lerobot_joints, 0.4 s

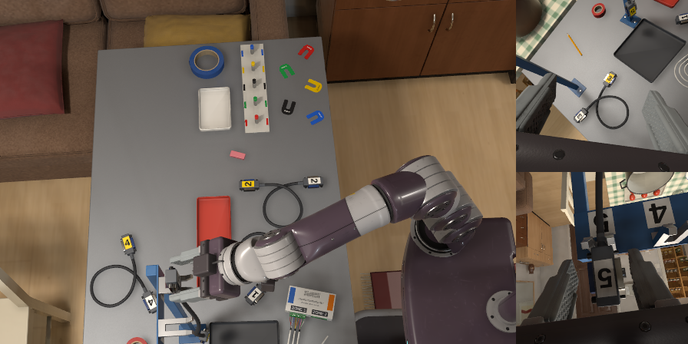R joints -26 23 -9 76 -29 45 37, 630 -12 677, 78 0 -63, -2 100 -2, 56. L joints 33 -3 23 131 85 37 9, 425 248 406, 60 -32 -73, -76 -51 -40, 94. Torso joints 822. Base. Camera 474 279 1781, 1 -41 -91, -100 2 -2
{"right_j1.pos": -26.0, "right_j2.pos": 22.8, "right_j3.pos": -9.0, "right_j4.pos": 75.7, "right_j5.pos": -29.4, "right_j6.pos": 45.2, "right_j7.pos": 36.7, "right_grip.pos": 60, "left_j1.pos": 32.6, "left_j2.pos": -3.4, "left_j3.pos": 22.9, "left_j4.pos": 130.7, "left_j5.pos": 84.6, "left_j6.pos": 37.2, "left_j7.pos": 8.9, "left_grip.pos": 100, "t1.pos": 821.5, "forward.pos": 0.0, "left.pos": 0.0, "turn_left.pos": 0.0}

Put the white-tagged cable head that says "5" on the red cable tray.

{"right_j1.pos": -25.9, "right_j2.pos": 23.0, "right_j3.pos": -8.8, "right_j4.pos": 75.7, "right_j5.pos": -29.9, "right_j6.pos": 44.3, "right_j7.pos": 37.1, "right_grip.pos": 17, "left_j1.pos": 32.5, "left_j2.pos": -3.3, "left_j3.pos": 22.9, "left_j4.pos": 130.7, "left_j5.pos": 84.5, "left_j6.pos": 37.2, "left_j7.pos": 9.0, "left_grip.pos": 100, "t1.pos": 821.5, "forward.pos": 0.1, "left.pos": 0.0, "turn_left.pos": 0.0}
